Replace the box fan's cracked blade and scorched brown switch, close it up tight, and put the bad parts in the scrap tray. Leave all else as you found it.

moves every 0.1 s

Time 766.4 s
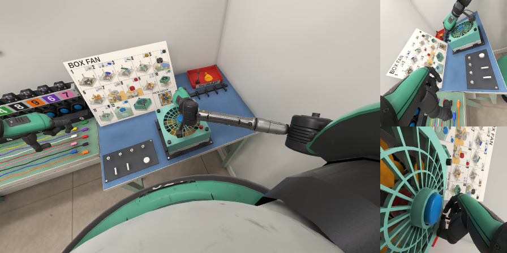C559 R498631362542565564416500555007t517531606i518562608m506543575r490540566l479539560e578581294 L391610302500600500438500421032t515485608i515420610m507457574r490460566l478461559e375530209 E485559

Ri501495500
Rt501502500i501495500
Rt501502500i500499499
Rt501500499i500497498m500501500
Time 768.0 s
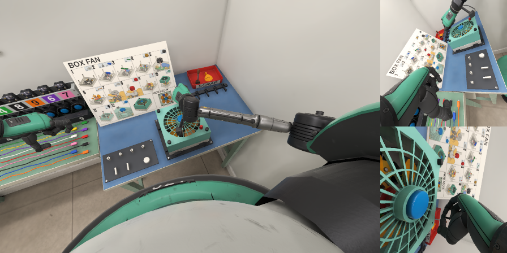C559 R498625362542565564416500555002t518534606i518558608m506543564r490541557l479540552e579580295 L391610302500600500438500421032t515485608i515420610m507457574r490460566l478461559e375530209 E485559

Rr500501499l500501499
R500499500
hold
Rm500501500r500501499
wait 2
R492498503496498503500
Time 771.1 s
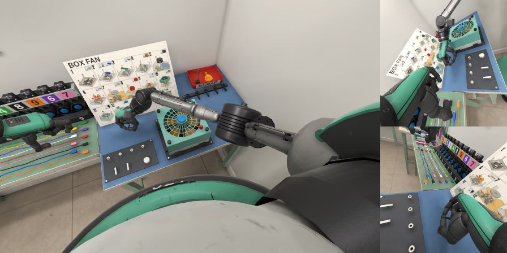C559 R431643328492595469404500527003t517534606i518558608m506545562r489543556l478542551e530577299 L391610302500600500438500421032t515485608i515420610m507457574r490460566l478461559e375530208 E485559

R501522501e491496499
R501521501e488495498
R500518500e487495498
R500511501e491497498
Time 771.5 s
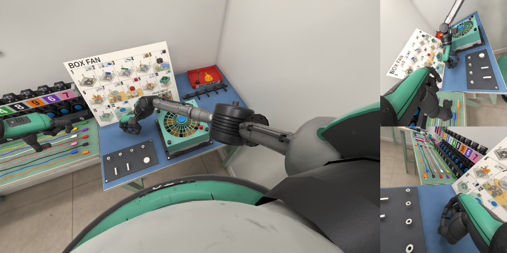C559 R431653328491594468404500528003t517534606i518558608m506545562r489543556l478542551e525575298 L391610302500600500438500421032t515485608i515420610m507457574r490460566l478461559e375530209 E485559

R500504500e497500499
Re500501500
hold
hold
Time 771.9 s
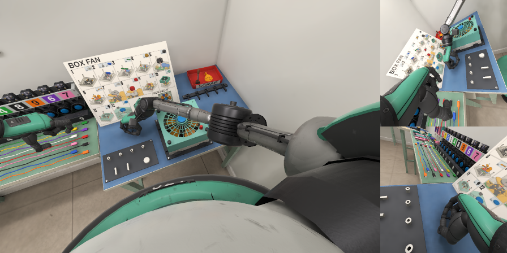C559 R431654328491595469404500528003t517534606i518558608m506545562r489543556l478542551e525575298 L391610302500600500438500421032t515485608i515420610m507457574r490460566l478461559e375530209 E485559

R500501500
R500503499500500499500
R500505498500499499500
R500505498
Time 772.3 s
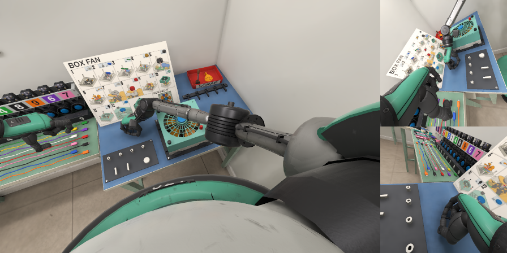C559 R431655327492595469404501527003t517534606i518558608m506545562r489543556l478542551e523575297 L391610302500600500438500421032t515485608i515420610m507457574r490460566l478461559e375530209 E485559

R500505499
R501504500e498498501
R500504500e498497502
R501504501e497497501
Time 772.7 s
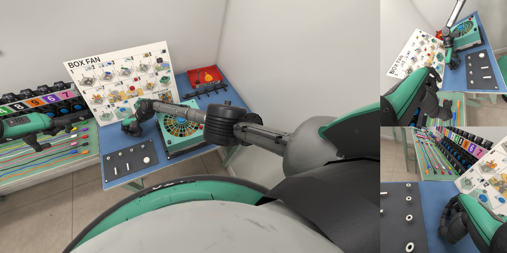C559 R431657327492595469404501527003t517534606i518558608m506545562r489543556l478542551e522573297 L391610302500600500439500421032t515485608i515420610m507457574r490460566l478461559e375530209 E485559

R500502500e497498500
R500499500t500505497m500500501e502501500
Re502502500
hold
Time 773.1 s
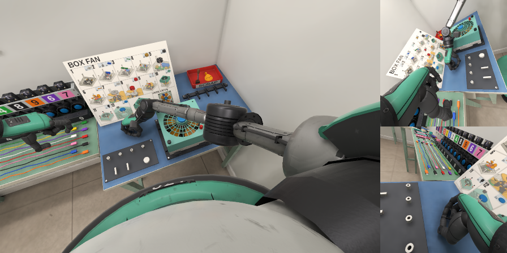C559 R432657327492595469404501527003t517534606i518558608m506545563r489543556l478542551e522573297 L391609302500600500439500421032t515485608i515420610m507457574r490460566l478461559e375530208 E485559

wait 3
Rt500503499i501496498
Rt500501500i500499500
Rt500499500i500501500
Rt500498500i500502500
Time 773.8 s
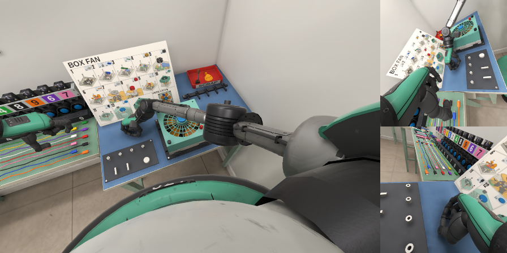C559 R431657327492595469404501527004t517534606i518559608m506545563r489543556l478542551e522573297 L391609302500600500438500421032t515485608i515420610m507457574r490460566l478461559e375530208 E485559

Rt500497500i500502499
Rt500497501i500503500
R500495500t500495501i499506500m500499504r500499502l500499501
R500490500t500497500m500498507r500500504l501498505
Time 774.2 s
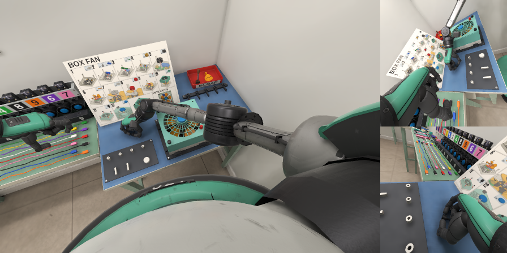C559 R431656327492595469404501527010t517529607i518563608m506545564r489543557l478542551e522573297 L391609302500600500438500421032t515485608i515420610m507457574r490460566l478461559e375530208 E485559

R501486500m500498507r500499504l501497504
R501485500502500500500m500500506r501497504l500499504
R501489500508500497500m500500504r501497504l500500503e516495512
R500493499515500495500r500499505
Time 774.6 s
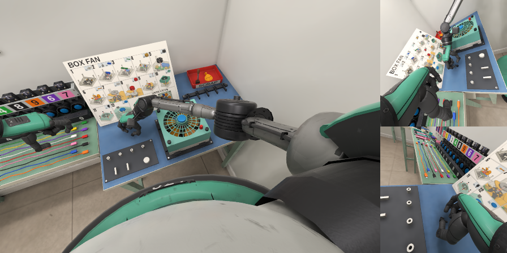C559 R432651327493596474404501527012t517528606i517566608m506543572r490540562l478540557e529573301 L391609302500600500438500421032t515485608i515420610m507457574r490460566l478461559e375530208 E485559

R499496498519500494500m500500502l501500502
R499498497520500494500
R500498497521499494500
R500499498521499494500t500499500l500499501
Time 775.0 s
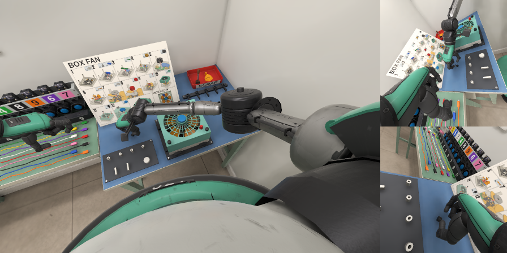C559 R432650328502600504404501527012t517528606i517566608m506543574r490540566l479540559e533571305 L391610302500600500438500421032t515485608i515420610m507457574r490460566l478461559e375530209 E485559

R500499499521500493500
R500499499521500493500
R500499499522500494500
R500500499522500494500
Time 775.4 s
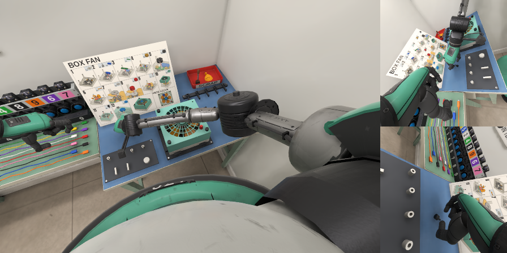C559 R432649329510593534404501527013t517527606i517566608m506543574r490540566l478539559e531572303 L391610302500600500438500421032t515485608i515420610m507457574r490460566l478461559e375530209 E485559

R500500499521500493500e492514483
R500501500521500493500e493519478
R501501500521500494500e493519476
R500501499519499495500e493516477
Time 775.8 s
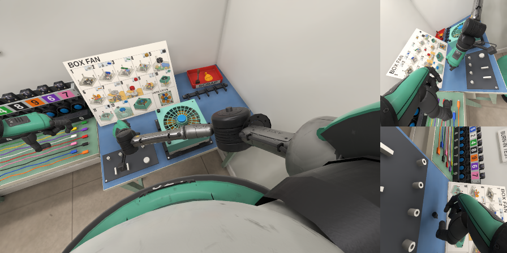C559 R432648330517577561404500527013t517527606i517566608m506543574r490540566l478539559e527579295 L391609302500600500438500421032t515485608i515420610m507457574r490460566l478461559e375530209 E485559

R501500500512499496500
R500500500
hold
hold
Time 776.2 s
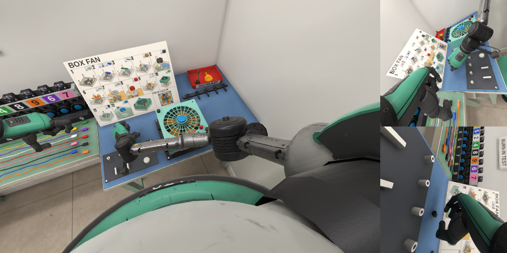C559 R432648330519570569404501526013t517527606i517566608m506543574r490540566l478539559e526581291 L391610302500600500438500421032t515485608i515420610m507457574r490460566l478461559e375530209 E485559

hold
hold
R500501500500499500500
R500503501500497501500
R501504502500495501500
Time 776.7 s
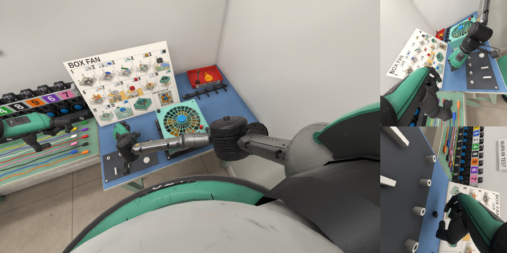C559 R432649330517570569403500524013t517527606i517566608m506543574r490540566l478539559e527581292 L391610302500600500438500421032t515485608i515420610m507457574r490460566l478461559e375530209 E485559

R501505503500495500500
R500505502500496500500
R500505501
R500505500
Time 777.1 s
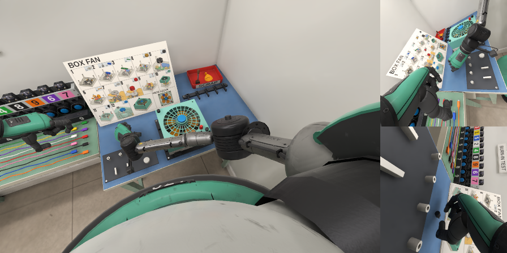C559 R432651331514570570402500519013t517527606i517566608m506543574r490540566l478539559e528581292 L391610302500600500438500421032t515485608i515420610m507457574r490460566l478461559e375530209 E485559

R500506499
R500506499
R500506500
R500505500
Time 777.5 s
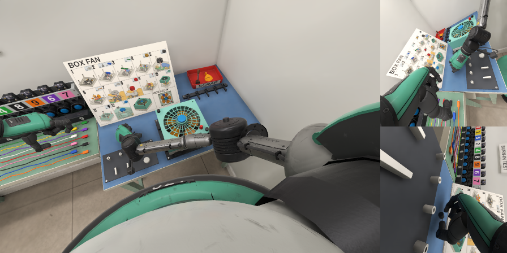C559 R432654331514570570402500519013t517527606i517566608m506543574r490540566l478539559e527582291 L391610302500600500438500421032t515485608i515420610m507457574r490460566l478461559e375530209 E485559

R500504500
R501503500
R500503500
R500502500
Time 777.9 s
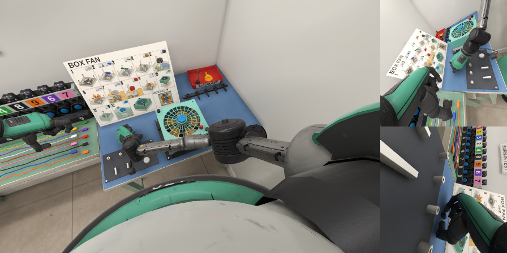C559 R432656331514570570402500519013t517527606i517566608m506543574r490540566l478539559e526582290 L391610302500600500438500421032t515485608i515420610m507457574r490460566l478461559e375530209 E485559

R500502500
hold
R500500500
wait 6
Rt501505500i501495500
hold
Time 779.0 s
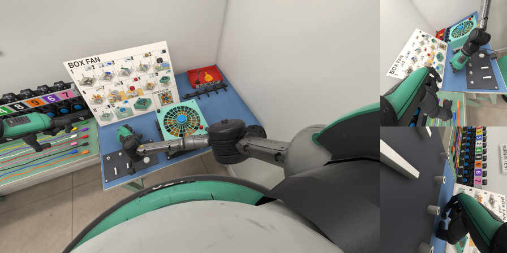C559 R432656331514570570402500519012t517528606i517566608m506543574r490540566l478539559e526582290 L391610302500600500438500421032t515485608i515420610m507457574r490460566l478461559e375530209 E485559

Ri501495500
Rt500502500i500495500
Ri500495500
Rt500502500i501495500
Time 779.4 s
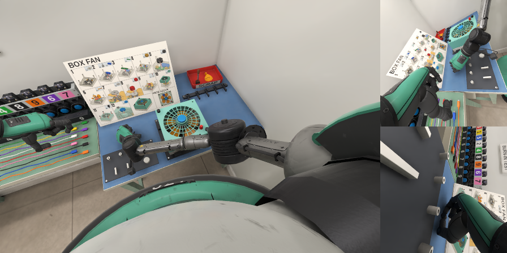C559 R432656331513570570402500519004t517532606i518560608m506543574r490540566l478539559e526582290 L391610302500600500438500421032t515485608i515420610m507457574r490460566l478461559e375530209 E485559

Rt500501499i500498499
Rt501507496i502493495m500500497r500501498l501501498
Rt502512493i503488492r500500497
Rt501509495i501491495m500500497r500500497l501501497
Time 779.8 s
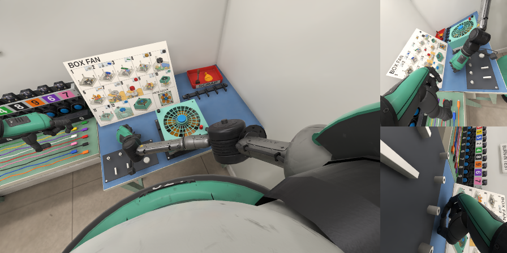C559 R432655331514570570402500519002t518534605i521558607m506543572r490541564l479540558e525582290 L391610302500600500438500421032t515485608i515420610m507457574r490460566l478461559e375530209 E485559

Rt501506498i499493497m500500497r500500497
Rt501507497i499492496m500500497r500500497l500500498
R500497500t501503499i501495498m500500497r500500497l500500498
R500495500t501504498i501494497m500500497r500500497l500500498
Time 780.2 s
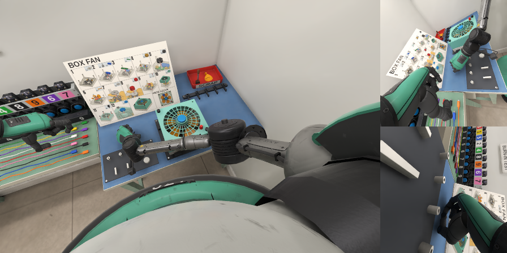C559 R432655331514570570402500519002t518534605i519558607m506543568r490540561l479540555e526582290 L391610302500600500438500421032t515485608i515420610m507457574r490460566l478461559e375530209 E485559

R500491500t500503498m500500497r500501497l500501498
R500488500i501495497m500500497r500501497l500501498
R500485500m500500497l500501498
R500483500m500501498r500501498l500501498
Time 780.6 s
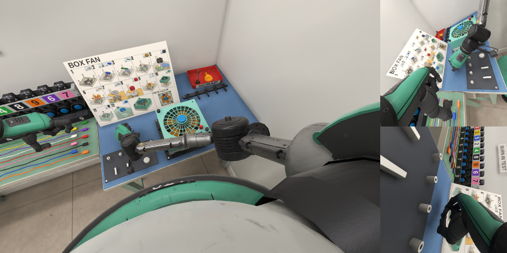C559 R432651331514570570402500519002t518534605i518559607m506543564r490541557l478541552e528582292 L391610302500600500438500421032t515485608i515420610m507457574r490460566l478461559e375530209 E485559

R499482500
R500484501
R500490500m500501499r499502499
hold
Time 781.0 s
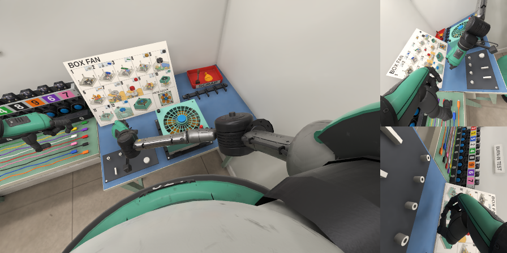C559 R432645331514570570402500519002t518534605i519559607m506545563r490542556l478542551e530581294 L391610302500600500438500421032t515485608i515420610m507457574r490460566l478461559e375530209 E485559

R500499500
hold
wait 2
R503486504497501501500
R506471508494501502500
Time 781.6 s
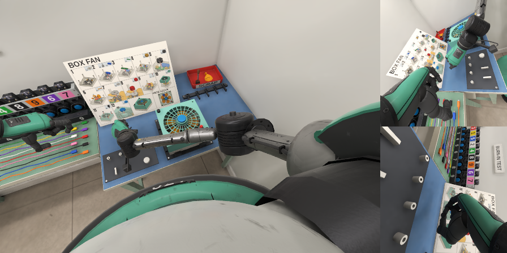C559 R432643331514571569402500520003t518534605i519559607m506545562r489543556l478542551e531580295 L391610302500600500438500421032t515485608i515420610m507457574r490460566l478461559e375530209 E485559

R511458513491502502500i501493497e520486523
R514454515489502503500t500505497i501492496e522483524
R520459518486503504500t501507496i502491495
R526470520483504505500t501508496i502489494
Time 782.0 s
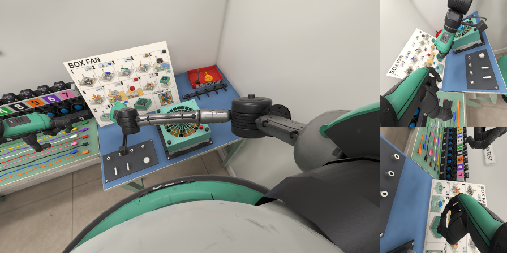C559 R438626337512582556403499523003t518534605i518559607m506545562r489543556l478542551e541575304 L391610302500600500438500421032t515485608i515420610m507457574r490460566l478461559e375530209 E485559

R530481521480504506500t501510495i503488493
R533488522479504506500t501511495i503487493
R536492523479504506500t501511494
R537494523479505507500t502513494i497486492
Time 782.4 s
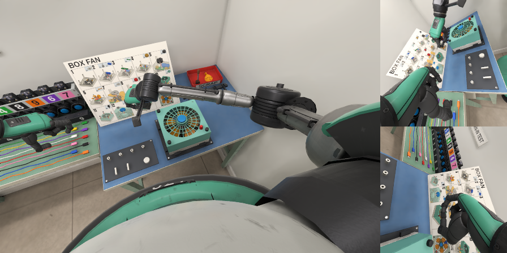C559 R452621346508595529404499529002t517535605i524557607m506545562r489543556l478542551e555571309 L391610302500600500438500421032t515485608i515420610m507457574r490460566l478461559e375530209 E485559

R537495523478505507500
R537496522478505507500
R536496520479504508500t503512494i502487492
R537498517479504508500t503514493i503485491
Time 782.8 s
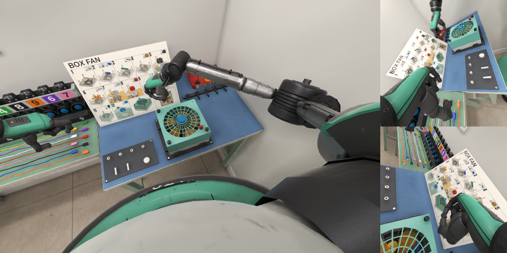C559 R468619354498600497407499536002t518535606i518558608m506545562r489543556l478542551e567568310 L391610302500600500438500421032t515485608i515420610m507457574r490460566l478461559e375530209 E485559

R537498514479504509500t503512494i503487492
R536499511479504509500t502511495i502488493
R536500509479503509500t502512494i503487492e513500496
R537500508480503510500t501514493i503485491e511500497
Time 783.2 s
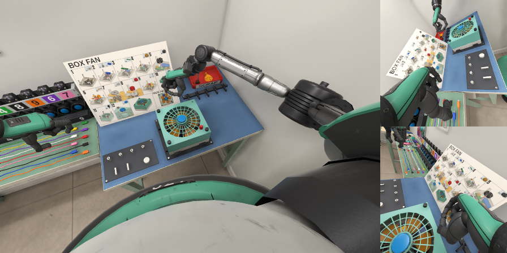C559 R483619358485593467409500541002t519534606i518558608m506545562r489543556l478542551e573568308 L391610302500600500439500421032t515485608i515420610m507457574r490460566l478461559e375530209 E485559

R537501507480504510500
R536501507480504510500
R531502506482503509500t502514493
R524505504485502507500t502512494i502487492
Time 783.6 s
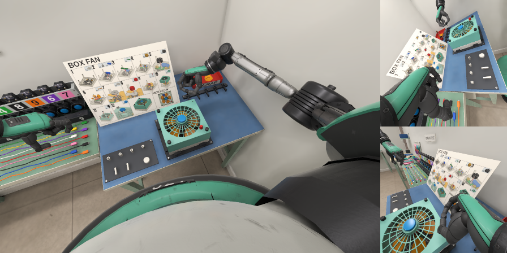C559 R497619360470577444411499546002t518534605i519558608m506545562r489543556l478542551e575568307 L391609302500600500439500421032t515485608i515420610m507457574r490460566l478461559e375530209 E485559

R515509502491501504500t502511495i501488493
R508513500t501506498i501492496
R504515498499500500500t501505498i501493497
R502515497
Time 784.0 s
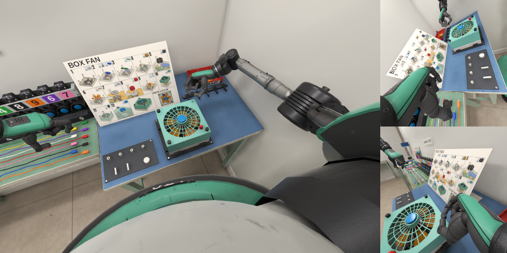C559 R502624360467571438412500547003t518534606i518558608m506545562r489543556l478542551e572570307 L391610302500600500438500421032t515485608i515420610m507457574r490460566l478461559e375530208 E485559

R500509498
hold
hold
R500500500
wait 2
R500502499
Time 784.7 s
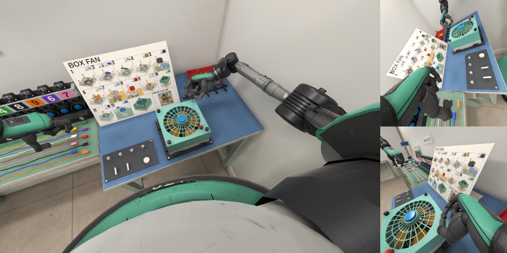C559 R502626360467571438412500547003t518534606i518558608m506545562r489543556l478542551e571570307 L391610302500600500438500421032t515485608i515420610m507457574r490460566l478461559e375530209 E485559

R499504497
R499504497
R500504498
hold
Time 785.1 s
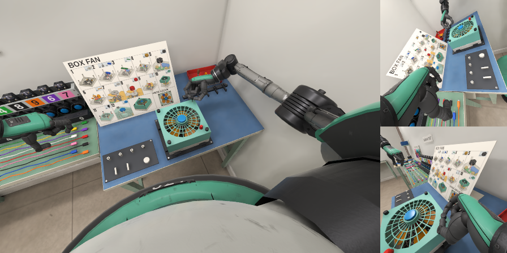C559 R502628359467571438412500547003t518534606i518558608m506545562r489543556l478542551e571571306 L391610302500600500438500421032t515485608i515420610m507457574r490460566l478461559e375530209 E485559

hold
hold
R500500500
R500502500
R501503500
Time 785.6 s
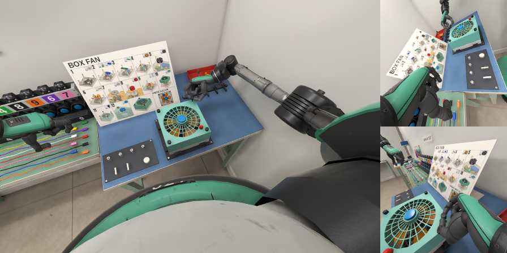C559 R502629359467571438412500547003t518534606i518558608m506545562r489543556l478542551e571571306 L391610302500600500438500421032t515485608i515420610m507457574r490460566l478461559e375530209 E485559

R501503500
R500502500
R500501500
hold
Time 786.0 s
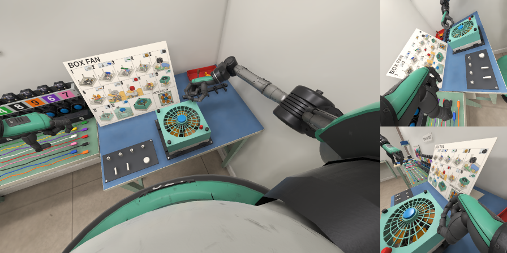C559 R502630359467571438412500547003t518534606i518558608m506545562r489543556l478542551e570571306 L391610302500600500438500421032t515485608i515420610m507457574r490460566l478461559e375530209 E485559

hold
R500500500
R500501500
hold
R500501500
R500502500
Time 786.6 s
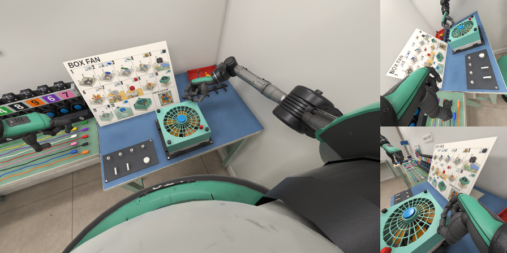C559 R502630359467571438412500547003t518534606i518558608m506545562r489543556l478542551e570571306 L391610302500600500438500421032t515485608i515420610m507457574r490460566l478461559e375530209 E485559

hold
R500501500
R500502500
R500502500
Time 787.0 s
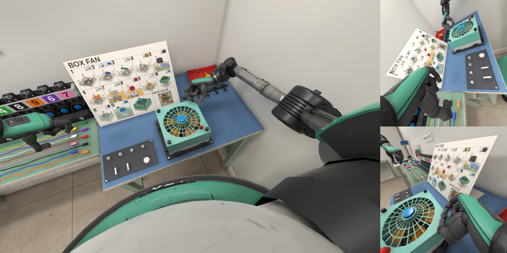C559 R502631359467571438412500547003t518534606i518558608m506545562r489543556l478542551e569572306 L391610302500600500438500421032t515485608i515420610m507457574r490460566l478461559e375530209 E485559

R500503500
R500503500
R501503499t500507497i502492496
R501504499t500509496i502491495
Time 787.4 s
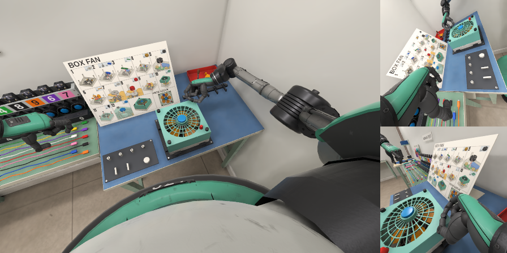C559 R502632359467571438412500547003t519534606i518558608m506545562r489543556l478542551e569572306 L391610302500600500438500421032t515485608i515420610m507457574r490460566l478461559e375530209 E485559

R500499500
hold
hold
R500499500
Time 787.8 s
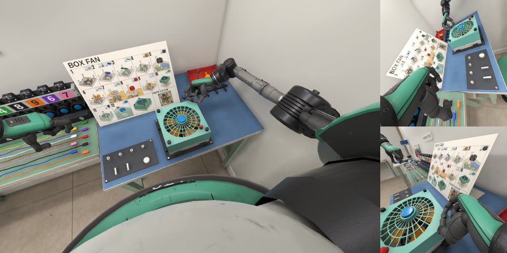C559 R502632359467571438412500547003t518534606i519558608m506545562r489543556l478542551e569572306 L391610302500600500438500421032t515485608i515420610m507457574r490460566l478461559e375530208 E485559

hold
Rt500504498i500495498
Rt501500500i500499500
Rt500499500i500501500
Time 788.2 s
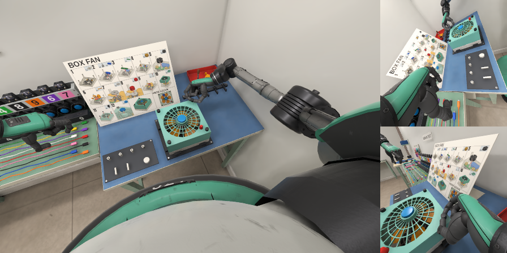C559 R502632359467571438412500547003t518533606i518559609m506545562r489543556l478542551e569572306 L391610302500600500438500421032t515485608i515420610m507457574r490460566l478461559e375530209 E485559

Rt500498500i501501500
Rt500497500i500502499
Rt500497500i500502499
R500494500t499493501i499508499m500499504r500498504l501498502
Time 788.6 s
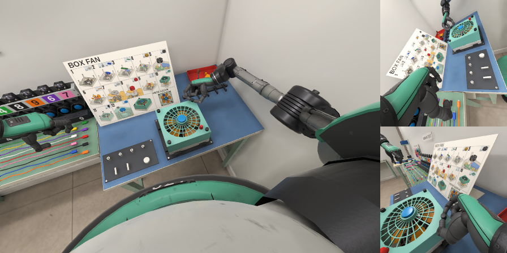C559 R502632359467571438412500547008t518530606i519561608m506545562r489543556l478542551e569572306 L391610302500600500438500421032t515485608i515420610m507457574r490460566l478461559e375530209 E485559

R500483500t499496500m500498507l500499503
R497479498502502498500m500499508r500498507l501498506
R491481495505505495500i499501500m500500506r500500504l500499504
R484486492508510491500m500500505r500500504l500500502
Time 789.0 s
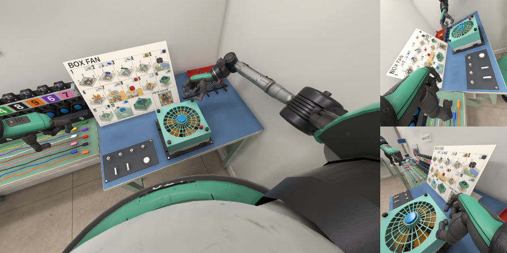C559 R500625358467574442414501550015t517526607i518568608m506543571r490541562l478540556e576571304 L391610302500600500438500421032t515485608i515420610m507457574r490460566l478461559e375530208 E485559

R477488490512514488500l500500502
R473489487514516487500r500500502
R471489486514516487500r500500502
R471490486514516486500l501500501
